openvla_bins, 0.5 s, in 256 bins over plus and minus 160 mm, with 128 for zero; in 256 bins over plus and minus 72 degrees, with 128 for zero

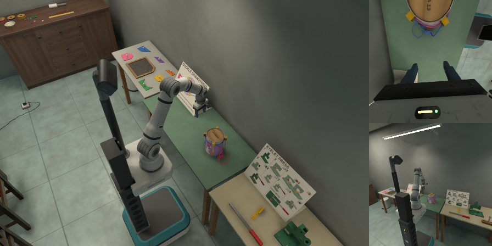R 118 -72 1965, 3 65 76, -73 53 -43, 66. Base. Camera 1718, -2 -65 -76

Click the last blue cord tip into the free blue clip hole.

128 129 127 128 128 128 154 128 128 128
